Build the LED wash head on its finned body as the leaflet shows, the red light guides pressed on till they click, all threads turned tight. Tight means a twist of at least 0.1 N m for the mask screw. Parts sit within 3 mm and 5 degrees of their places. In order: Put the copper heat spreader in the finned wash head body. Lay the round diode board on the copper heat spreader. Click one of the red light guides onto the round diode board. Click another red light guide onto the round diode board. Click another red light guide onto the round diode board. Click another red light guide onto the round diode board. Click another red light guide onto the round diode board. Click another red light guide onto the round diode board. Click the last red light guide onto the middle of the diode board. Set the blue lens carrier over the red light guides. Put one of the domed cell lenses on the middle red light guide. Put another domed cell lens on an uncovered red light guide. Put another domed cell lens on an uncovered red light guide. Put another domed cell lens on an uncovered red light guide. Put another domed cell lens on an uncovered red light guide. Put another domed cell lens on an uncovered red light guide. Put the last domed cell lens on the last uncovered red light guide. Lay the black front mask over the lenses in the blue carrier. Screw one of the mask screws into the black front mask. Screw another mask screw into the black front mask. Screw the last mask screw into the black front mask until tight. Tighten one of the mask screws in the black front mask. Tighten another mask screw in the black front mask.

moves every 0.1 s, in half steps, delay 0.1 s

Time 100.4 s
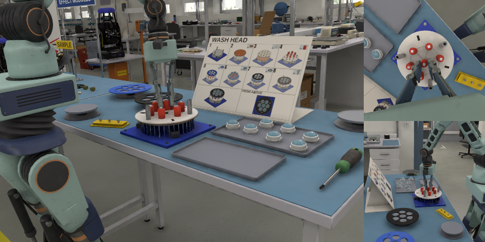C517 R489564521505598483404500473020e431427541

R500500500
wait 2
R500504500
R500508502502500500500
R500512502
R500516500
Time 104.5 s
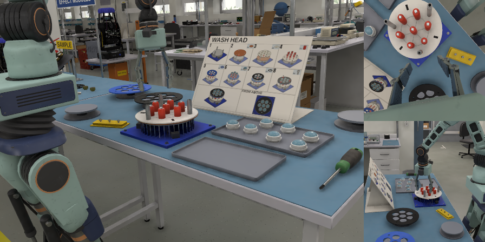C517 R479557550504599486403500475082e415425547

R464500599506502503500
R466500600506502501500
R466500600504502501500
R464500601504502501500
R464502603506504501500
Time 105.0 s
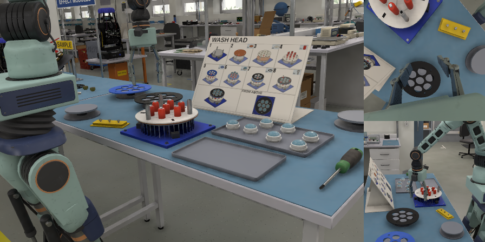C517 R469556578502599489402500478082e408430555

R467502598506504501500
R466500602506502501500
R464500599506502501500
R464500599504502501500
R466500602504502501500
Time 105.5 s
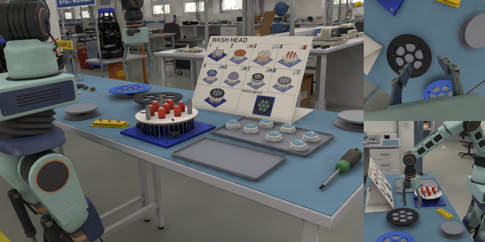C517 R459556606501600493402500481082e402438564

R466502602506502501500
R466502600506504501500
R464502601506504501500
R464508599506502501500
R467518598506502501500
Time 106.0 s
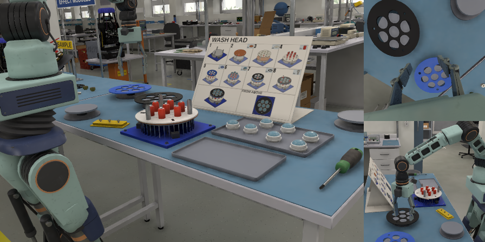C517 R449557634500600496401500484082e400450573

R473542587
R475562575504502501500
R482560554
R490546535504502499500
R497524516
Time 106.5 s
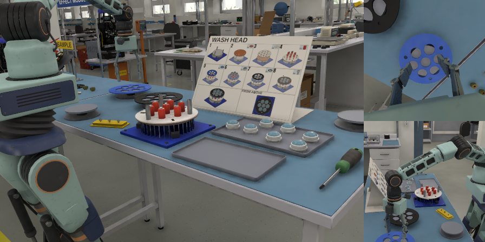C517 R441568656500600498401499486082e403470583

hold
R502500500
hold
hold
hold
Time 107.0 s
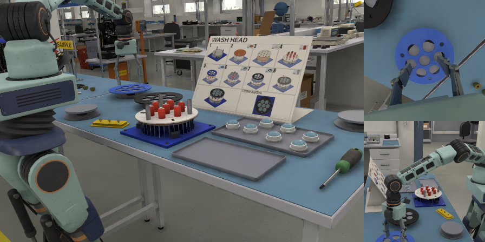C517 R441571658500600500401500486082e403473584

R500502500
R500506500
R500514500
R500520502
R500522502
R500522500
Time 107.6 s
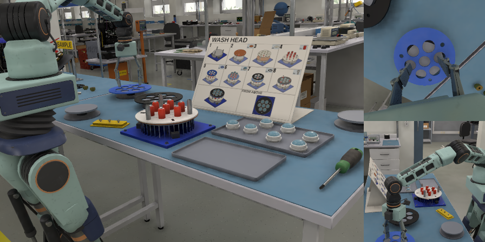C517 R441574658500600500401500486082e403474584

R500516500
R500508500
R500502500
R498502500502498502482
hold
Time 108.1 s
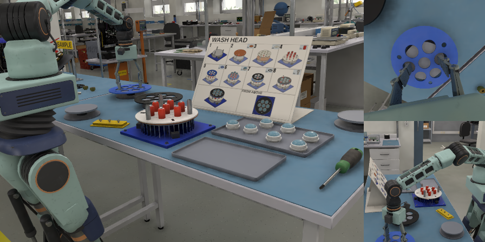C517 R441577658500600500401500486082e404476585

R500502500500500500500
hold
hold
hold
R496504499500500500493
R496504499500500500504
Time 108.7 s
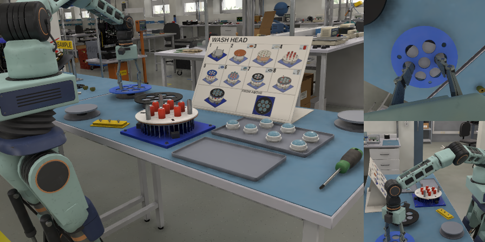C517 R441577658500600500401500486069e404476585

hold
hold
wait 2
R499496494
R503484482
R513456462e482448485
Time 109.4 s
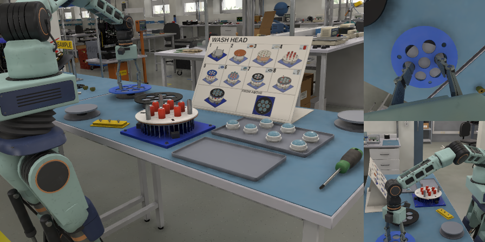C517 R441577657500600500401500486069e403475584

R523434441500498500500
R525422429
R528424424498498500500
R529438416
R532454410498498500500
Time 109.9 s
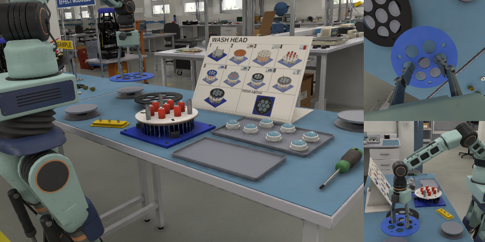C517 R447559639500600501401500484069e400454576

R535474405498496500500
R535490405
R535498403498498502500
R536498401498496502500
R536500401498496500500
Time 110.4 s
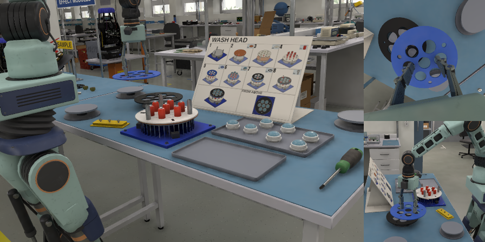C517 R456554613499600501402499481069e402438563

R536500401
R535498403498498500500
R535498403
R536500401498498500500
R536500401500496500500
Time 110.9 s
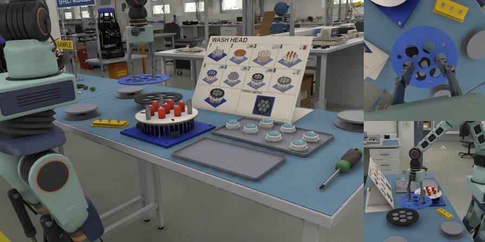C517 R467554585500600501402500479069e408428552

R536500401
R533500402498498500500
R533498402498498500500
R536498401498496500500
R536500401e527492474
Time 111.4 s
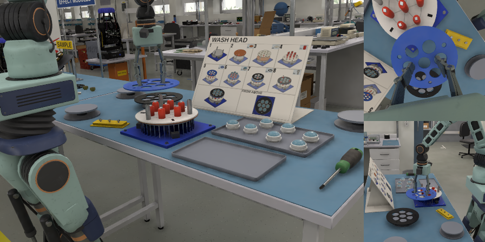C517 R476554558500600501403500476069e416422541

R536500401498498500500
R536500401500498500500
R535500403500498500500
R532500410498498500500
R528500422498498500500
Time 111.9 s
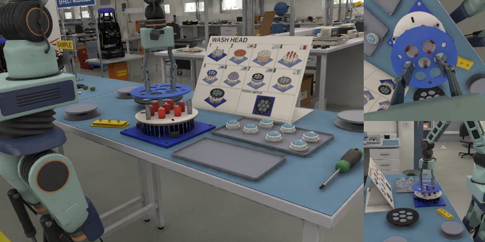C517 R486554530500600502404500473069e426420532

R517506450498498500500
R511512471
R504510490
hold
R500500502
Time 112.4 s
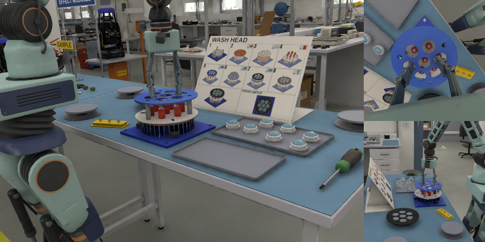C517 R490556520500600501404500472069e432421530

hold
R500500500
hold
hold
hold
R500504502
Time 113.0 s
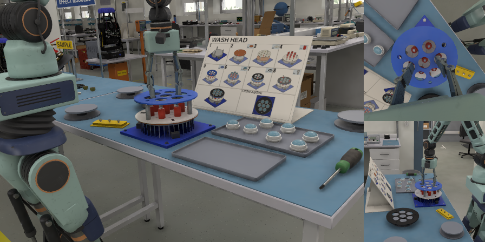C517 R490556520500600501404500472069e432421530

R500508502
R500510500
R500510500
R500510500
R500508500
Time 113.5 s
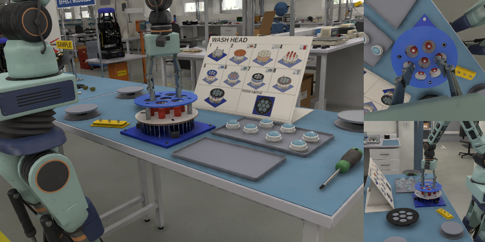C517 R490559521500600501404500472069e433422531

R500504500500500500500
R500500500
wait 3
R500502500500500500510
hold
hold
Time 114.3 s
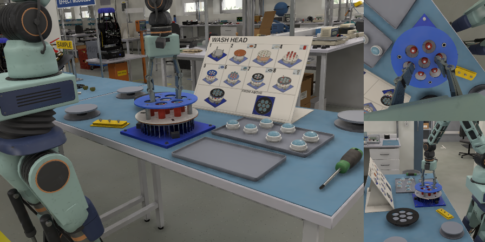C517 R490560521500600501404500473070e434423531

hold
hold
hold
R500472500
R500450500
R500462500
